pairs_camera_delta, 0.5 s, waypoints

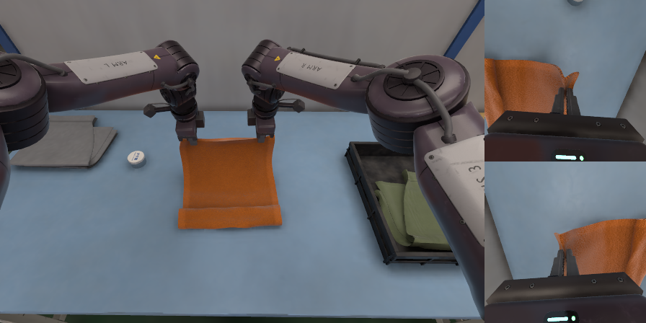R 58 -75 738, -1 50 87, 5 87 -49, 5. L -150 -66 734, -1 50 87, -4 -87 50, 5. Base. Head 0 49. Camera 647, 0 -65 -76

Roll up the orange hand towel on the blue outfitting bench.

R: position x=+2 y=+7 z=-27 rotation rx=-3.3 ry=+0.7 rz=-0.1 grip=+1 | L: position x=+2 y=+7 z=-29 rotation rx=-3.0 ry=+0.0 rz=-0.3 grip=+1 | base forward=+0 left=+0 turn_left=+0.0
